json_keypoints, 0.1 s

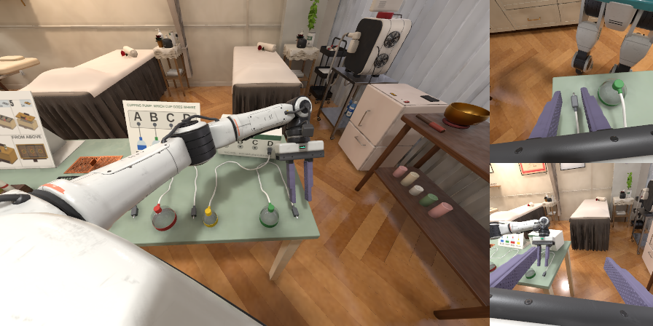R 343 -374 1155, 70 66 -28, 62 -75 -23, 128. L 467 6 862, -51 -33 -79, -54 84 0, 37. Base. Head 26 45. Camera 143 36 1284, 64 31 -70, 44 -90 0
{"right": {"points": [259.8, -453.5, 1187.7, 297.5, -318.6, 1171.5, 389.4, -429.5, 1137.6]}, "left": {"points": [528.9, 46.1, 957.2, 451.9, 30.0, 862.3, 482.8, -17.7, 862.3]}, "base": [0.0, 0.0, 0.000], "head": [0.451, 0.780]}

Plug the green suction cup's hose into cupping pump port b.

{"left": {"points": [528.0, 46.0, 937.2, 450.8, 30.5, 842.3, 481.3, -17.4, 842.3]}, "head": [0.449, 0.780]}
